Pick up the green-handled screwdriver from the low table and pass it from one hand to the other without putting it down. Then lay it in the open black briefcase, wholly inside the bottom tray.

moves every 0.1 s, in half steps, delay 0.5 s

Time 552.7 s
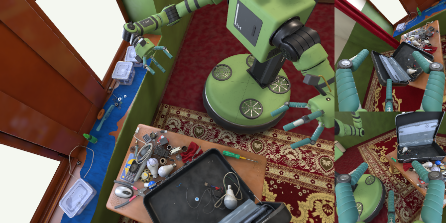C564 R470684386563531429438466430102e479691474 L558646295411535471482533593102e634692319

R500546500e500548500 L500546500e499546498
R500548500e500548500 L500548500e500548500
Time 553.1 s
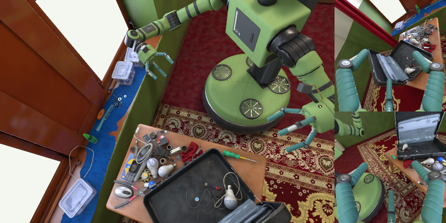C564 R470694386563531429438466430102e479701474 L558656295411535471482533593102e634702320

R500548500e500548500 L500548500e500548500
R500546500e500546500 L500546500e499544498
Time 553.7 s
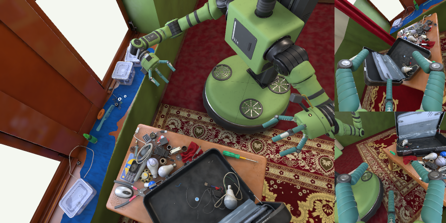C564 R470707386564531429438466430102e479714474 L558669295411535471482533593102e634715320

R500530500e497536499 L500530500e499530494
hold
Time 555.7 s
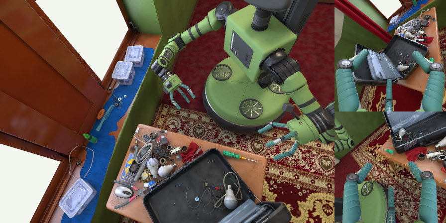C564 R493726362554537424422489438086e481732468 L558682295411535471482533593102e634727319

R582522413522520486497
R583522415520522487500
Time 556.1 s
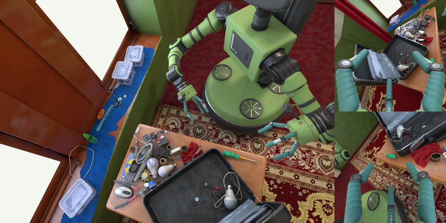C564 R508730347548542423414503448079e482732457 L558682295411535471482533593102e634727319

R581522414519522486500
R577528419520520487500
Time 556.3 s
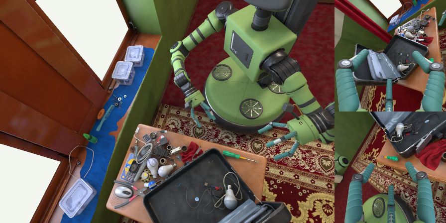C564 R516731339546544423412511454076e484731450 L558682295411535471482533593102e634727319

R569534426517518489496
R553544438514514492500
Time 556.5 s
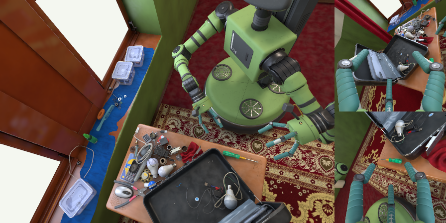C564 R526734329542548423409519463070e488729438 L558682295411535471482533593102e634727319

R539550449508510495500
R523554465
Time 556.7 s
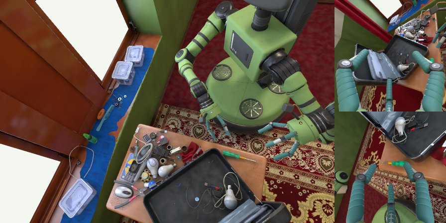C564 R533736321539551423408526470070e494728429 L558682295411535471482533593102e634727319

R515548474e525506484
R506532487e510502494
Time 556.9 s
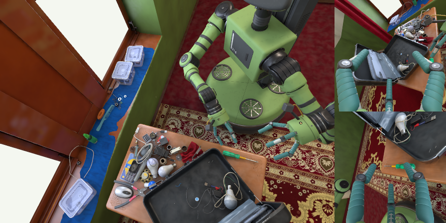C564 R540738314537554424408531476066e500727422 L558682295411535471482533593102e634727319

R503514493
hold
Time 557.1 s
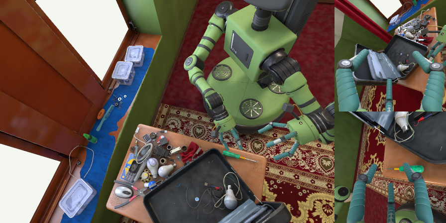C564 R544742309536555425408533480067e505727418 L558682295411535471482533593102e634727319

hold
hold
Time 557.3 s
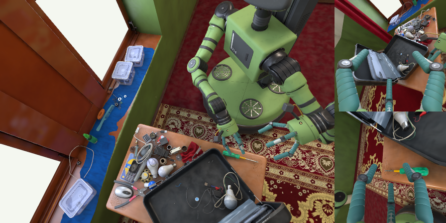C564 R546747307535556425408534481067e508728416 L558682295411535471482533593102e634727319

R494502499
R490504499
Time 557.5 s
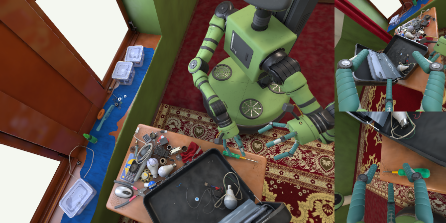C564 R546749306535556425408534481067e508728416 L558682295411535471482533593102e634727319

R487506499
R487506499
R489508497502498499500
R489506497
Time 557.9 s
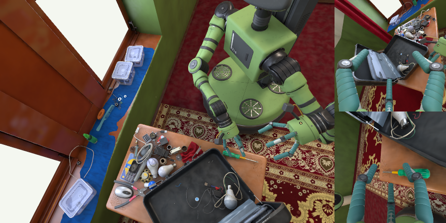C564 R546749306535556425408534481067e508728416 L558682295411535471482533593102e634727319

R489506497
R489506497
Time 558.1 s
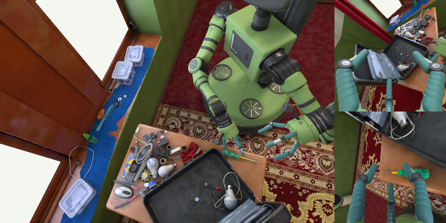C564 R545749306535556425408533481066e508728416 L558682295411535471482533593102e634727319

R492510498
R493510500
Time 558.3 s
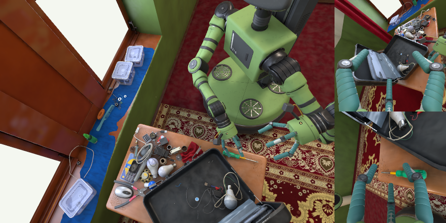C564 R544750306535556425408533481066e508728416 L558682295411535471482533593102e634727319

R496512500
R497512499
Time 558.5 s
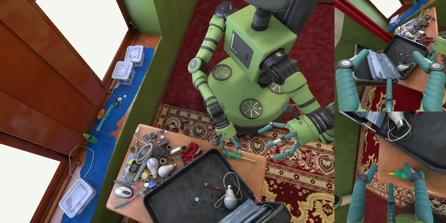C564 R543751305536556426408534481066e508728416 L558682295411535471482533593102e634727319

R499514498
R502514499
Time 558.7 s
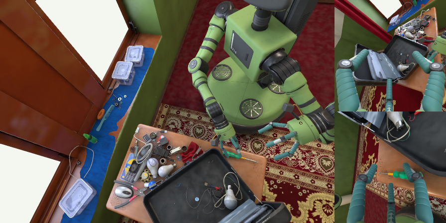C564 R542751305536556426408534481066e508728416 L558682295411535471482533593102e634727319

R500514500
R500512500
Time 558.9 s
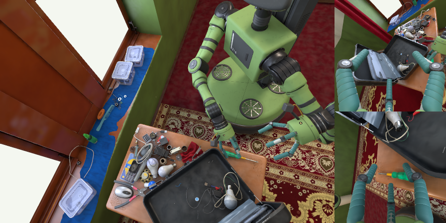C564 R542752305536556426408534481066e508728416 L558682295411535471482533593102e634727319

R498512501
R500512500
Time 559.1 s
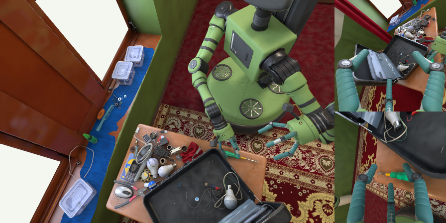C564 R541753305536556426408534481066e508729416 L558682295411535471482533593102e634727319

R500512500
R500510500e496496500
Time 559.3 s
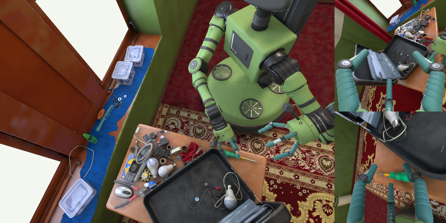C564 R541755305536556426408534481066e509729416 L558682295411535471482533593102e634727319

R500508500e493492500
R498508501e491490501
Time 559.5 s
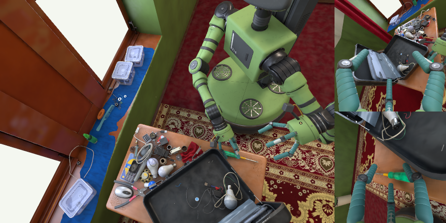C564 R541756305536556426408534481067e509730416 L558682295411535471482533593102e634727319

R500508500e496494500
R500500500500500500500
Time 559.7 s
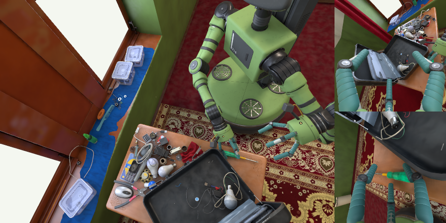C564 R541757305536556426408534481067e509730416 L558682295411535471482533593102e634727319

hold
hold
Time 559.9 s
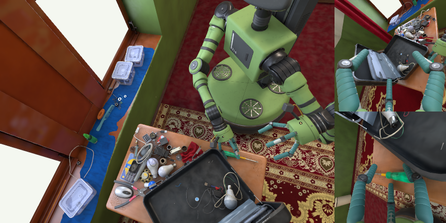C564 R541758305536556426408534481066e508730416 L558682295411535471482533593102e634727319

hold
hold
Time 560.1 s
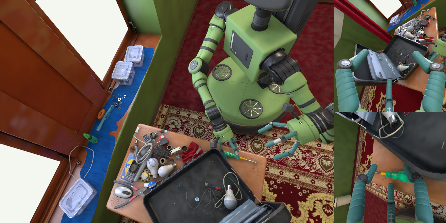C564 R541758305536556425408534481067e508729416 L558682295411535471482533593102e634727319

hold
R499504503500500500487
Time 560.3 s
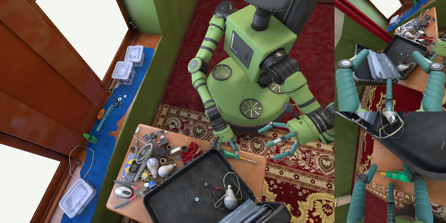C564 R541758305536556425408534481066e508728416 L558682295411535471482533593102e634728319

R496506505500500500473
R496508505
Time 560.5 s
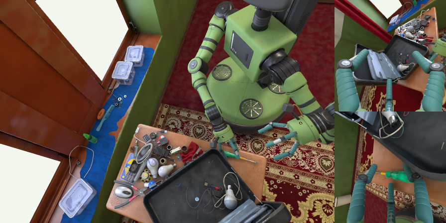C564 R541758305536556425408534481067e508728416 L558682295411535471482533593102e634727319

R496508505500500500481
R498510504
